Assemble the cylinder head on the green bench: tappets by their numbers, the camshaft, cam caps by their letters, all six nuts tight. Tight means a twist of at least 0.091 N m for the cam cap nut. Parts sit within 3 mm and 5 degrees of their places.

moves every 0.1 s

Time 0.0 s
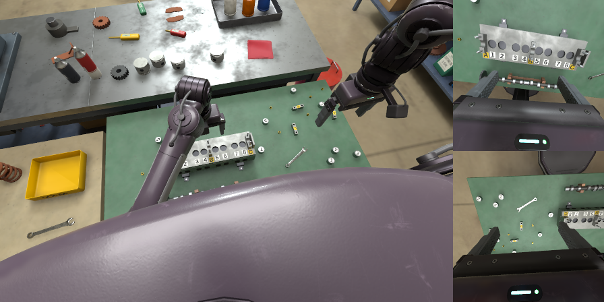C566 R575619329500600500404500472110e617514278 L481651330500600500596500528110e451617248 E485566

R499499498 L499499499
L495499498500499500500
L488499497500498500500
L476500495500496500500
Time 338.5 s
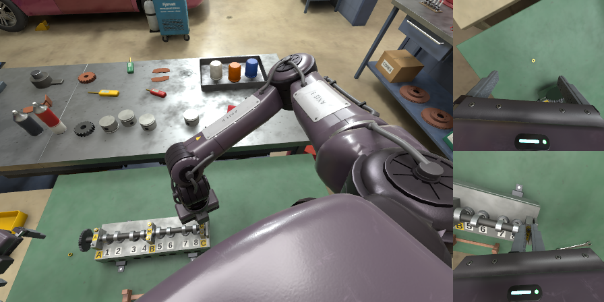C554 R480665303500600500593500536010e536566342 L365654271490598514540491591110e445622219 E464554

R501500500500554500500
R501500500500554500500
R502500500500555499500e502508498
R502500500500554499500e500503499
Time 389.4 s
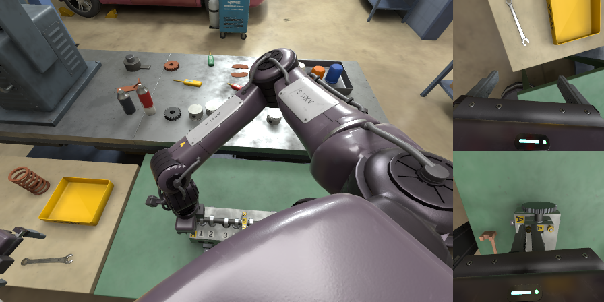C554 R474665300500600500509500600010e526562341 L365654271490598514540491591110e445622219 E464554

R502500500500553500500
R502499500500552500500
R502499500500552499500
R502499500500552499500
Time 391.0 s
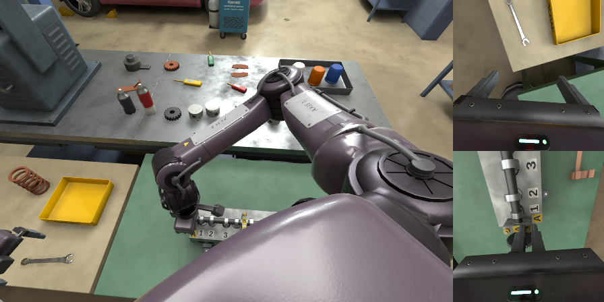C554 R474665300500600500482500402010e531571340 L365654271490599514540491591110e445622219 E464554

R502499500500549499510e496495501
R502499500500530499508
R502499500500510500500
hold
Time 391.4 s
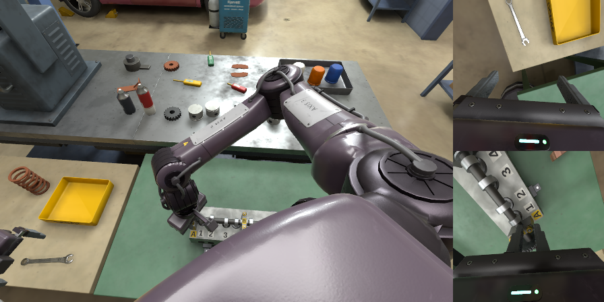C554 R474665300500600500447500415018e530570340 L365654271490598514540491591110e445622219 E464554

R500499499500495500500
R500499499500476500500
R500500499500456500500
R500500499500448500500e492487502
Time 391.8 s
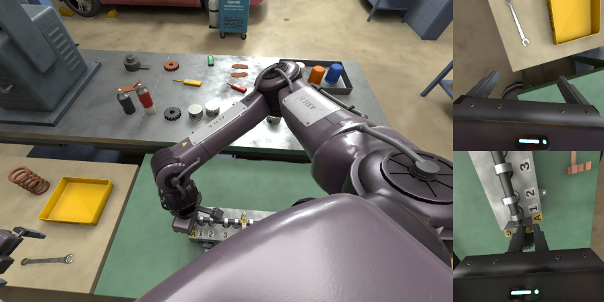C554 R474665300500600500491500400018e529569340 L365654271490598514540491591110e445622219 E464554

R500499500500446500500
R501499499500445500500
R501499499500446501500e493486501
R501499499500446500500
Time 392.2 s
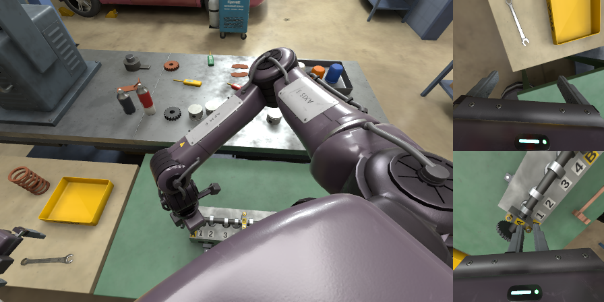C554 R474665300500600500568500427018e525562340 L365654271490598514540491591110e445622219 E464554

R501499500500446500500
R501499499500446500500e492486500
R501500499500446500500
R501500499500446500500e489485498
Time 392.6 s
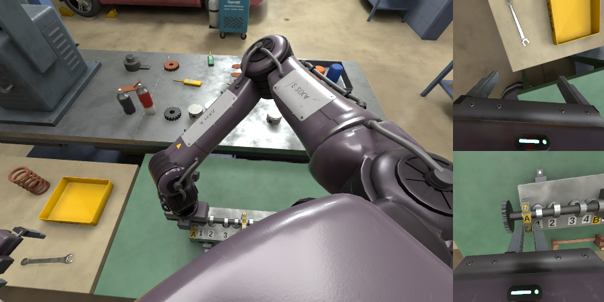C554 R474665300500600500600500501018e521557340 L365654271490598514540491591110e445622219 E464554

R501499500500446500500
R500499500500445501500
R501500499500446501500e497493500
R501499499500446500500
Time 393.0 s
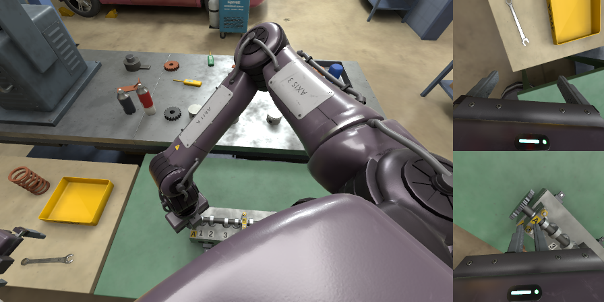C554 R474665299500600500566500575018e518551339 L365654271490599514540491591110e445622218 E464554

R501499500500446500500e499498500
R501499500500446500500e502503501 Le498500501
R501500500500446500500e503504501 Le498498501
R501500500500446500500
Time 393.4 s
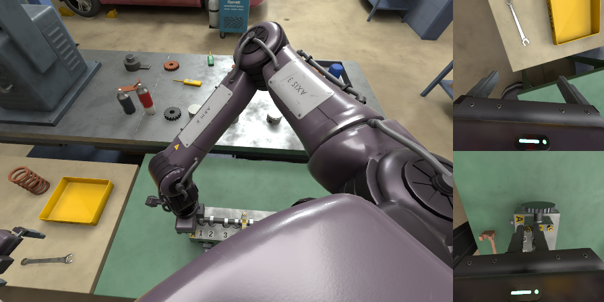C554 R474665300500600500489500599018e518551339 L365654271490598514540491591110e445622219 E464554

R501500499500449500500e500500501
R500499499500468500500
hold
hold
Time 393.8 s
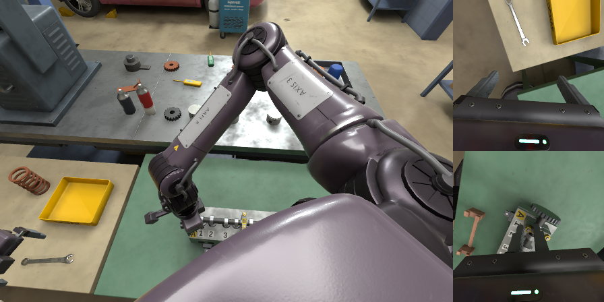C554 R474666300500600500452500588018e517551339 L365654271490598514540491591110e445622219 E464554

R501499500500500500483
hold
hold
hold
hold
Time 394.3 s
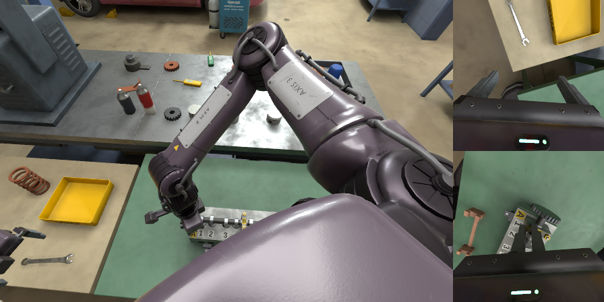C554 R474666300500600500452500588010e517551339 L365654271490598514540491591110e445622219 E464554

hold
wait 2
R501500499500521501500
R501500499500542501500
R501499499500549500500
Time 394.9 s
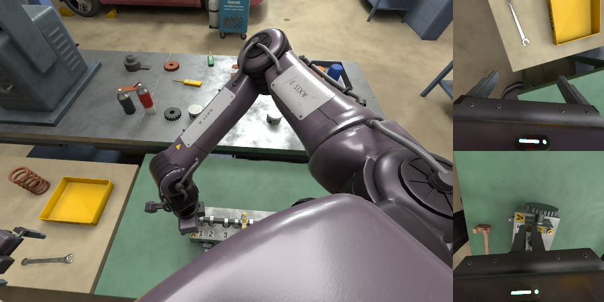C554 R474666300500600500491500600010e520554340 L365654271490598514540491591110e445622219 E464554

R501499500500549500500
R501499500500549500500
R501499500500549500500
R501499500500549500500e506511500
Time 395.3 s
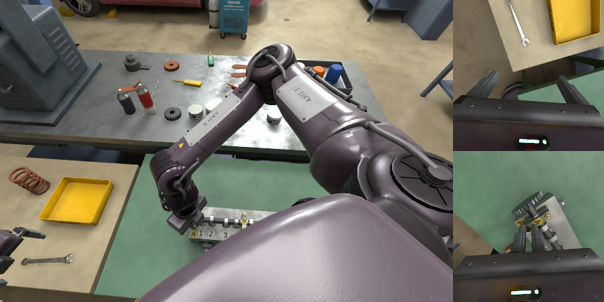C554 R474666299500600500562500578010e524560340 L365654271490598514540491591110e445622219 E464554

R501499500500549500500
R501499500500549500500
R501499501500549500500
R501499501501549500500
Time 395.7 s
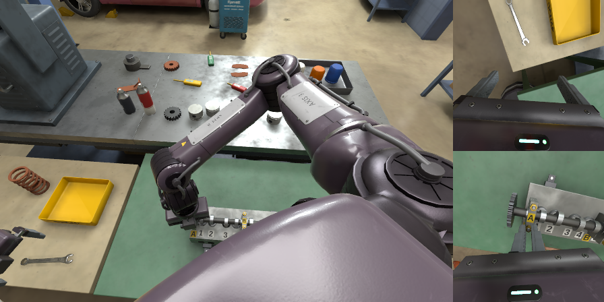C554 R474665299500600499599500514010e527565340 L365654271490598514540491591110e445622219 E464554

R501499501501549500500e504508499
R501499501500549500500
R502499501500547499500
R502499501500540499500
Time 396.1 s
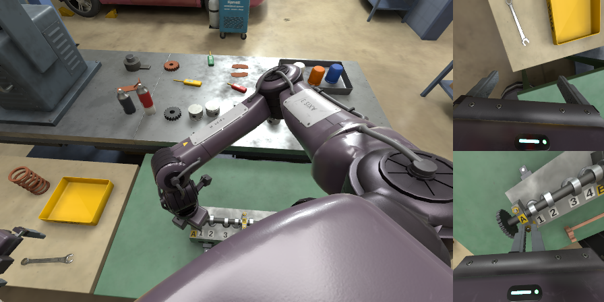C554 R474665299500600499583500445010e530570340 L365654271490598514540491591110e445622219 E464554

R502499501500531500500e501503499
R502499500501527500500e496494501
R502499500501527500500
R502499500500527499500e499500500
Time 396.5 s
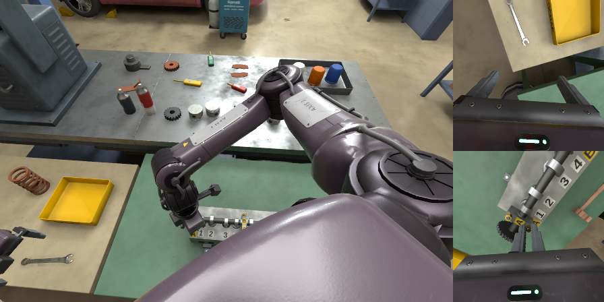C554 R474665299500600500553500415010e530570340 L365654271490598514540491591110e445622219 E464554

R502499500500526499500
R502499500500516500500
R502499500500506500500
hold
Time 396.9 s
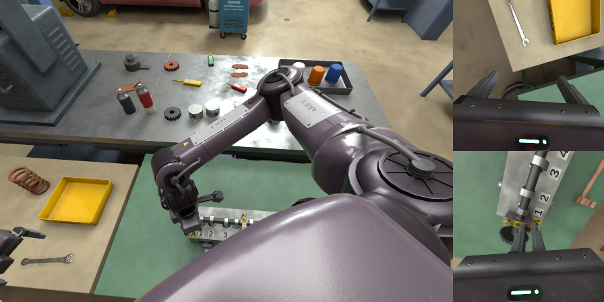C554 R474665300500600500535500406010e530571340 L365654271490598514540491591110e445622219 E464554

hold
R502499500500512500500e498497500
R502499500500522500500e495492501
R501499500500515500500
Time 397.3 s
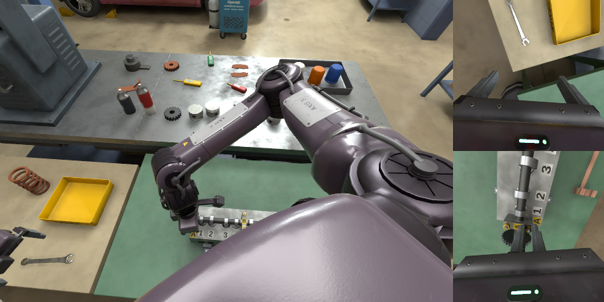C554 R474665300500600500517500401011e530570340 L365654271490598514540491591110e445622219 E464554

R501499500500505500500
hold
hold
R501499500501501500511
hold
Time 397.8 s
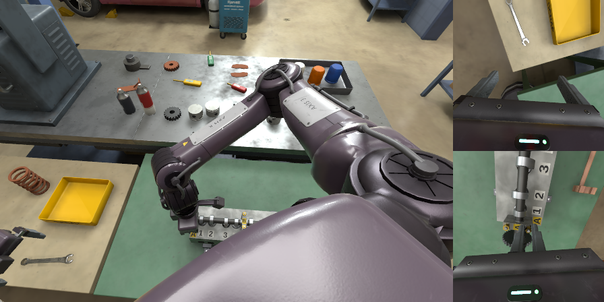C554 R474665300500600500515500401011e529569340 L365654271490598514540491591110e445622219 E464554

hold
R501499500500500500500
hold
hold
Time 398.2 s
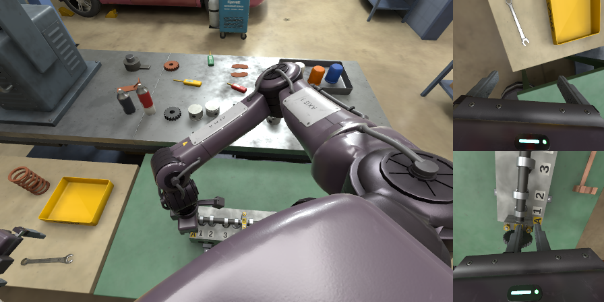C554 R474665300500600500515500401022e529569340 L365654271490598514540491591110e445622219 E464554

R500496499
R500489499e498491502
R500477499500500500540e495475505
R501465499500500500540e491459505
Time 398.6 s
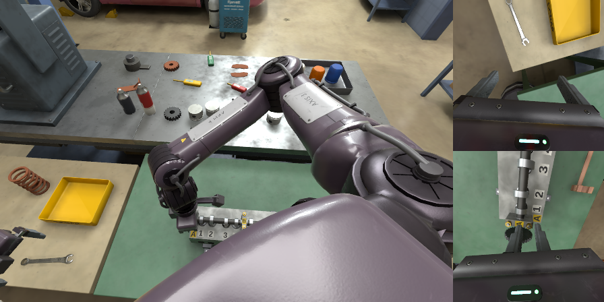C554 R474662300500600500515500401022e528564341 L365654271490598514540491591110e445622219 E464554

R501457499500500500540e494454504
R501454499500500500540e497453501 Le498499501
R502461499500500500540e500463499
R502474499e502476499
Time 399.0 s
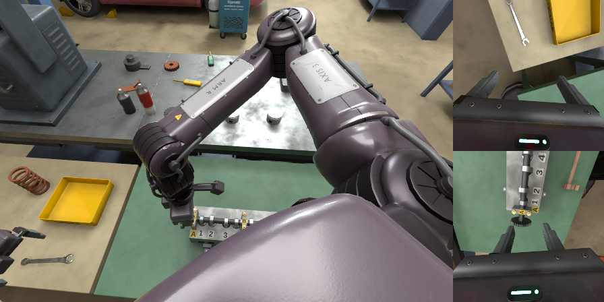C554 R474641300500600500515500401059e527544342 L365654271490598514540491591110e445622219 E464554

R501486499e499486498
R500494500
hold
hold
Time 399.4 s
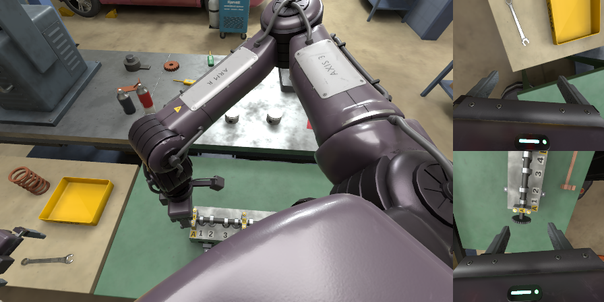C554 R474638300500600500515500401070e527541341 L365654271490598514540491591110e445622219 E464554

hold
hold
hold
hold
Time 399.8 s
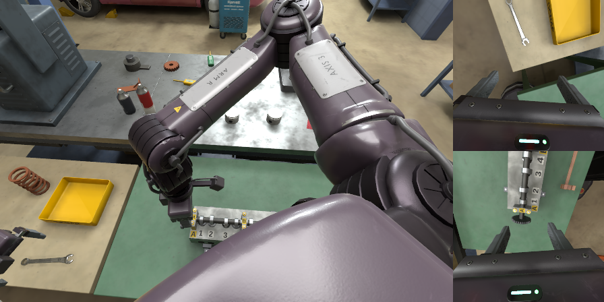C554 R474638300500600500515500401070e527541341 L365654271490598514540491591110e445622219 E464554

hold
hold
hold
hold
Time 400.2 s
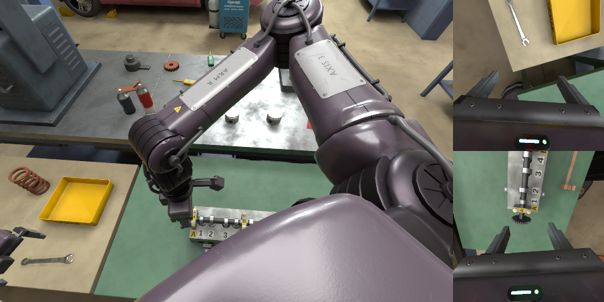C554 R474638300500600500515500401070e527541341 L365654271490598514540491591110e445622219 E464554

done
